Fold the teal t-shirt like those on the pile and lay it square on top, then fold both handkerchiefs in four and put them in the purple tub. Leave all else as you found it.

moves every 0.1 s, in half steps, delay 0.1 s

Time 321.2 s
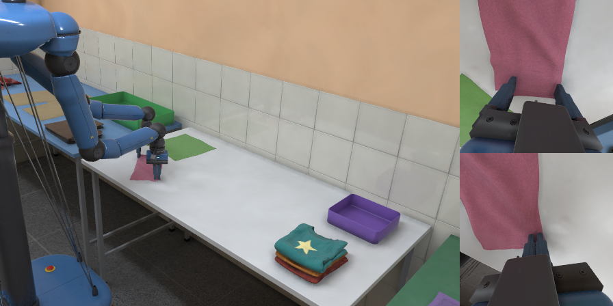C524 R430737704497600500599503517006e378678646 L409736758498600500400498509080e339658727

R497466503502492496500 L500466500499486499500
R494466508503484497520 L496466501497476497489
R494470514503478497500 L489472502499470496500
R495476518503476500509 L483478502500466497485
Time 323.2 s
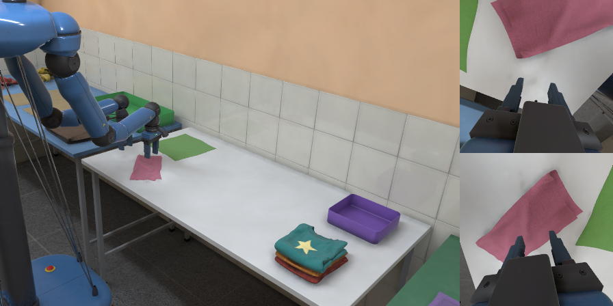C524 R417724740495600503540499592052e383671666 L382723757506600498460501408052e310675718

R461502549500464503500 L474502492499464501500
R459502545500464503500 L476504495499464501500
R457508539500466500500 L480508496500464500500
R457510536500466500500 L485510498500466500500
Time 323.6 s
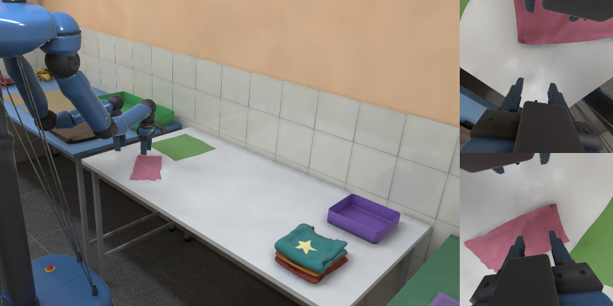C524 R408725751493600500513501599052e382666675 L376724755506600499486500401052e305677716

R463510528500472500500 L487510498500472500500
R473508521501480501500 L493508498500480500500
R485506511501490501500 L496506498500490500500
R497500503
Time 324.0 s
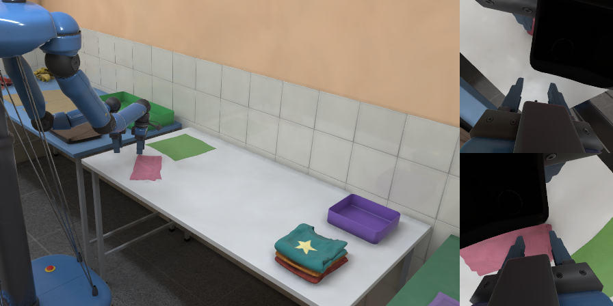C524 R401727756493600499494501600052e380663681 L374726755506600500506500400052e302678714

hold
hold
hold
hold
B500497500
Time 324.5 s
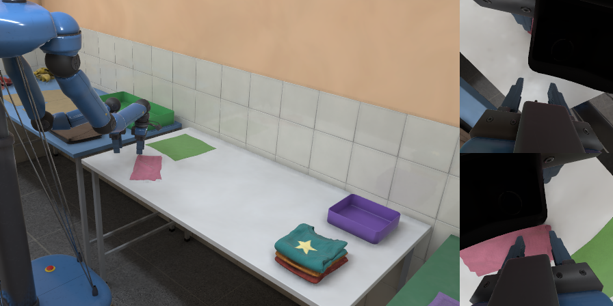C524 R401727756493600499494500600052e380663681 L373727755506600500506500400052e302678714

B500486500
B500472500
L506498495 B501459500
B501451500
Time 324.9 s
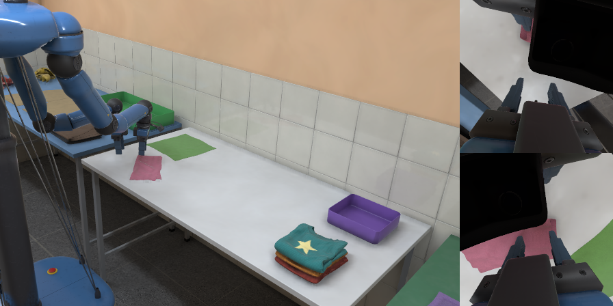C524 R404727753493600499494501600052e384663677 L377727752507600499506499400052e306678710

B501448500
B500451500
B500459500
B500470500
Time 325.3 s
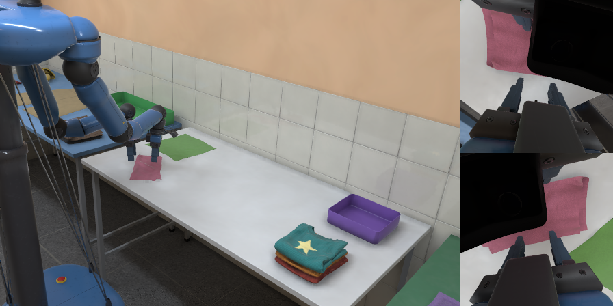C524 R424727735492600499495500600052e401663662 L397726734506600500506500400052e323678695

B500484500
hold
hold
R491508505499500499503 L498510507 B500500500
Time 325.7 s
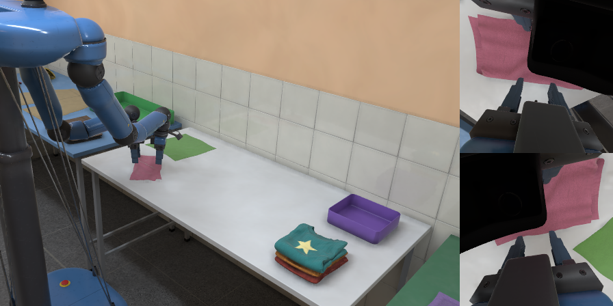C524 R428727731492600499494500600052e407663656 L401726730506600500506500400052e329678689

R491516505500500500504 L504520504499500499504
R496520501 L508524500
R499522499501500499500 L507524499501500499500
R497524500 L503524500
